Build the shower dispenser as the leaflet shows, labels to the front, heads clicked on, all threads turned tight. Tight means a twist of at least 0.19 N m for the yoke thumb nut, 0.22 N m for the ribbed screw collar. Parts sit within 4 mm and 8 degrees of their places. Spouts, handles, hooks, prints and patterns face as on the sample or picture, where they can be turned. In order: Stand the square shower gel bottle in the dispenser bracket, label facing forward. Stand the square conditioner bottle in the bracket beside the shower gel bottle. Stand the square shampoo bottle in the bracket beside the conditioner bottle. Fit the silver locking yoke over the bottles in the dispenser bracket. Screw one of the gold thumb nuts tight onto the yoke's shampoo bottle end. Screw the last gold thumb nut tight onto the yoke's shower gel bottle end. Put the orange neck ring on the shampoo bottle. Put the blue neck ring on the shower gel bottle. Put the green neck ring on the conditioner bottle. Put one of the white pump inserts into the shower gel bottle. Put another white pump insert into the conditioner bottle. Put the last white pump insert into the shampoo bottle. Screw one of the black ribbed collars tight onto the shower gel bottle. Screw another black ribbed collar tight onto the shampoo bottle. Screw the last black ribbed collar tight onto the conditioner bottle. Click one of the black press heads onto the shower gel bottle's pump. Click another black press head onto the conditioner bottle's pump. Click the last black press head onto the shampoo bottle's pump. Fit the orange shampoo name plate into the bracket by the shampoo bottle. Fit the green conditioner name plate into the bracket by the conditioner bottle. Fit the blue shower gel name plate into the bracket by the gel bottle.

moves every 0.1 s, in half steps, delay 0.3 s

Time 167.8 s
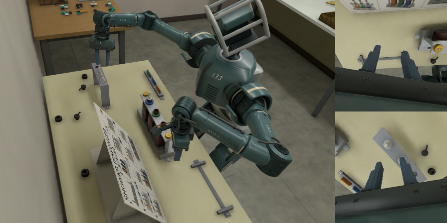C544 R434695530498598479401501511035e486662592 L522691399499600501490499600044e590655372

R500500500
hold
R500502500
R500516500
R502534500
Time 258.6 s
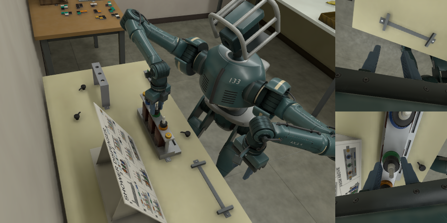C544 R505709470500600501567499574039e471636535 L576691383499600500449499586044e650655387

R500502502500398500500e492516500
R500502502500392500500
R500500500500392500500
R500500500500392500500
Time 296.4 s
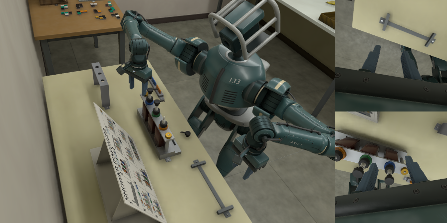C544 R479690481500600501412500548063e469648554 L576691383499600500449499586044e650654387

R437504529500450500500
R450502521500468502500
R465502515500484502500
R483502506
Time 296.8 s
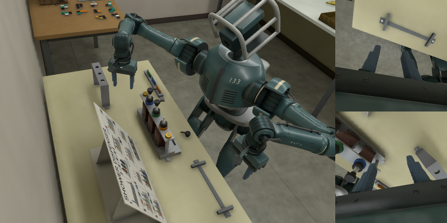C544 R464691488501600501400501507063e469653561 L576691383499600500449499586044e650655387

hold
R500500500
hold
B499500499
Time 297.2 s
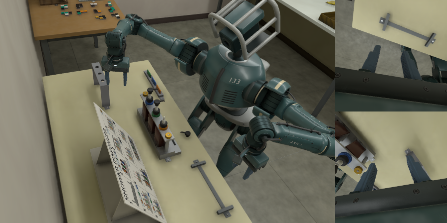C544 R459691490500600501400500500063e469654562 L576691383499600500449499586044e650655387

B494497491
B483493477
B471489461
B460487448
B452484437
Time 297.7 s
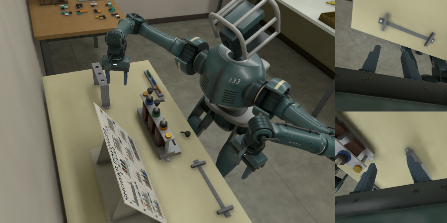C544 R460691500500600501400500504063e472654568 L572691388499600501453499588044e648655388

B447483431
B447483430
B449483432
B455485440
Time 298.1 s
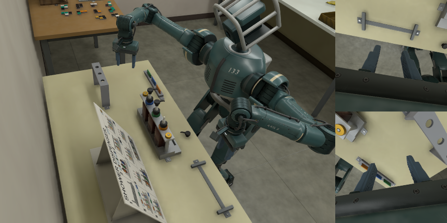C544 R469691539500600501402500520063e494654607 L562691410499600501468499595044e635654399

B463487450
R500500498500500500500 B473491464
B486495480
hold
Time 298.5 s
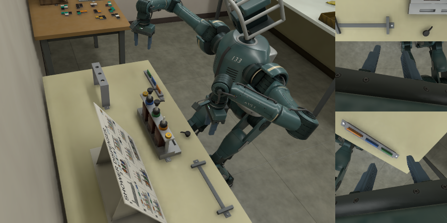C544 R488691583500600501408500539063e523654642 L553690438499600500487499599044e623654411

hold
hold
hold
hold
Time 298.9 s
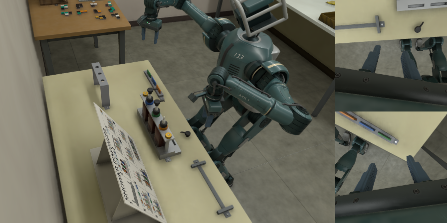C544 R490691587500600501409500541063e530654648 L552691440499600501490499599044e621654414

hold
L497516511500502500500
L493534522500504500500
L489556536500510500500
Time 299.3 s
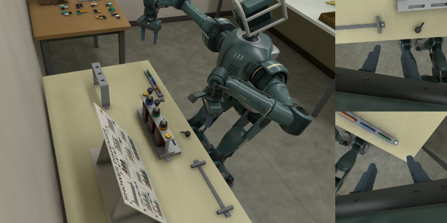C544 R490691587500600501409500541063e529654648 L553691440499600501490499599044e621655414

L485570547500516500500
L483580554500522500500
L481584556500524500500
L482588558500524500500e454516506
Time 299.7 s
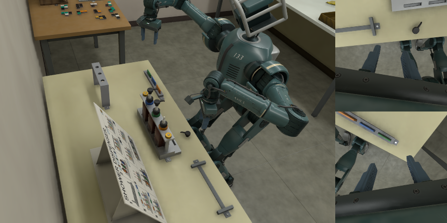C544 R490691587500600501409500541063e529654648 L550704449499600501499499600044e618657414

L482584558500524500500e451514509
L484574552500520500500
L486564543500516500500
L490548532500510502500
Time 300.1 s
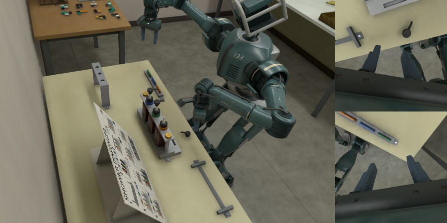C544 R490691587500600501409500541063e529654648 L547720460500600501515499599044e607661415

L493532522
L497516511
hold
hold
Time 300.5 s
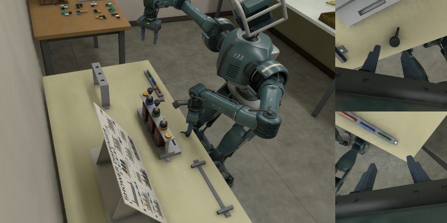C544 R490691587500600501409500541063e529654648 L545731468499600501523499597044e600665417

hold
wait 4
L498514500500502498500
L497532503
L497544505
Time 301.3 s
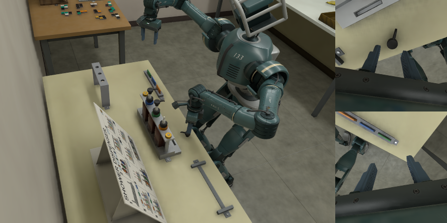C544 R490691587500600501409500541063e529654648 L544732468499600501523499597044e600665417

L499548502
L500542500
L500528500
L500514500e498500500
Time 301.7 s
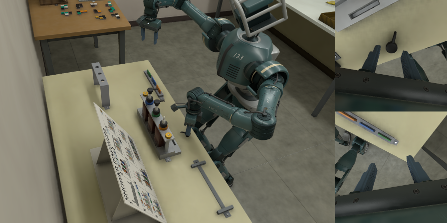C544 R490691587500600501409500541063e529654648 L544740469500600501523499597044e597669418

hold
hold
hold
L500500500500502500460
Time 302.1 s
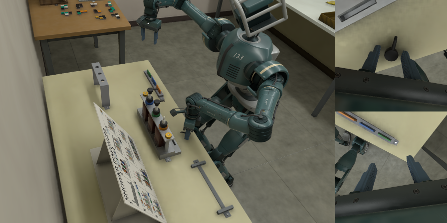C544 R490691587500600501409500541063e529654648 L544744469500600501523499597044e597670418

L500500500500502500460
L500500500500500500460
L500500500500500500465
hold
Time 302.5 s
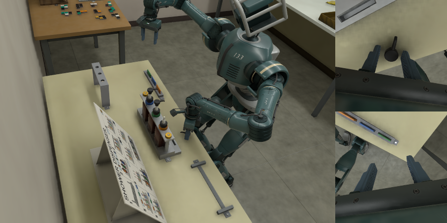C544 R490691587500600501409500541063e529654648 L544744469500600501524499597035e597670418

hold
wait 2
L495482497500502500500
L490462494500508500500
L485450491500522500500
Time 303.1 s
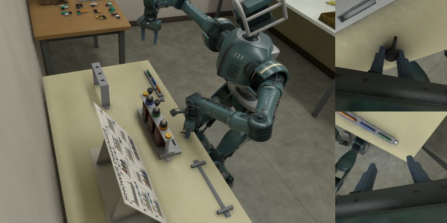C544 R490691587500600501409500541063e529654648 L544744469500600501524499597025e597670418

L481448488500540500500
L476448488500556500500
L476450486500566498500e493476506
L476450486500568500500e495476505
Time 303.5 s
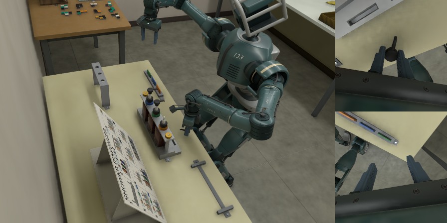C544 R490691587500600501409500541063e529654648 L542736467500600501536499593025e597666418

L474450486500570500500e493480506
L474450486500572500500e491484506
L473450484500572500500e493484506
L475450484498570500500e490482509
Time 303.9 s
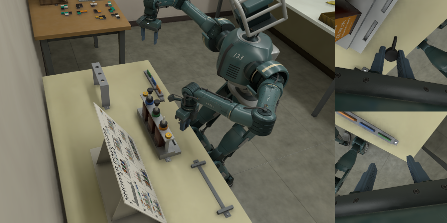C544 R490691587500600501409500541063e529654648 L536725464500600501575500566025e596662419

L476450486498572500500
L474450486500572500500
L473452484500572500500
L473452484500570500500
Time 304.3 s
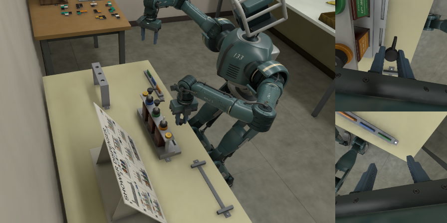C544 R490691587500600501409500541063e529654648 L530714461500600500598500519025e594658421

L471452485500570500500e485484512
L471450485498572500500e483480515
L471452485498572500500e483484515
L469454483500572500500e482484517
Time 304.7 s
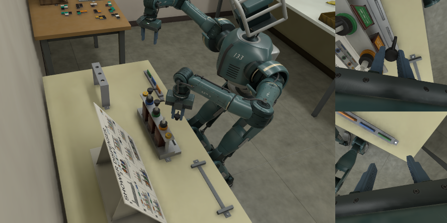C544 R490691587500600501409500541063e529654648 L524703458499600500594501467025e591656423

L468458481500568502500
L466472480500558502500
L466490480500544500500
L476512486498526500500
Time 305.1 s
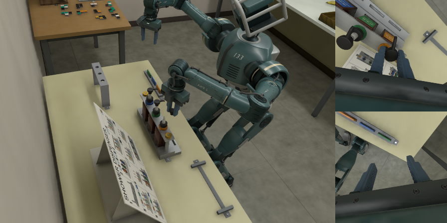C544 R490691587500600501409500541063e529654648 L517692453499600500560501420025e586652426

L490526494498512500500
L498520499
L500508500
hold
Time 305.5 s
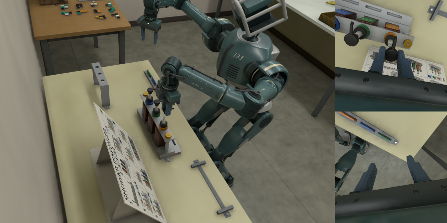C544 R490691587500600501409500541063e529654648 L512693450498600499540500408025e583654428

hold
L498504500500502502500
L499508502
L499510502
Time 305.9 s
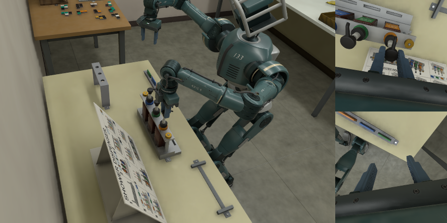C544 R490691587500600501409500541063e529654648 L512694450498600499540500408025e583654428

L500508500
L500508500
L500508498
L500510498
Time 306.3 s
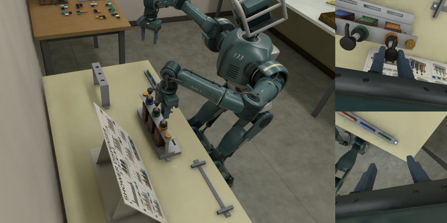C544 R490691587500600501409500541063e529654648 L512696451497600499539501408025e583655428

L500514498501500498500
L501520498
L501526498
L501530496499500496500
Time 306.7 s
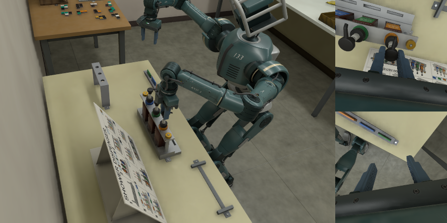C544 R490691587500600501409500541063e529654648 L511696451497600500539501408025e583656428

L501532496
L501532496
hold
L501524498
